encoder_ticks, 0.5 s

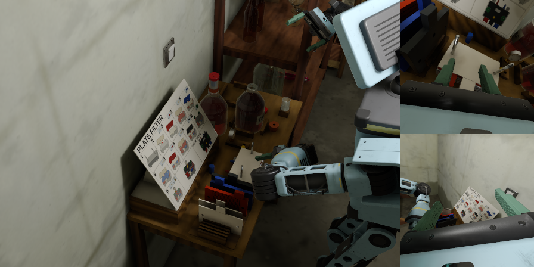R joints 59 59 -13 130 -79 47 -26, 393 -169 578, 47 88 -7, 81 -40 43, 110. L joints 77 15 -116 111 6 -100 -50, 423 57 109, 84 12 -54, 24 -96 14, 50. Torso joints 510. Base. Camera 67 1290 1544, 31 -64 -71, -90 -44 0
2714,2714,1897,3527,1150,2586,1753,110,2924,2216,729,3315,2118,910,1479,50,510,0,0,2048

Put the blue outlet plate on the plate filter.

2714,2715,1897,3527,1150,2586,1753,110,2935,2331,889,3356,2295,979,1514,50,510,0,0,2048
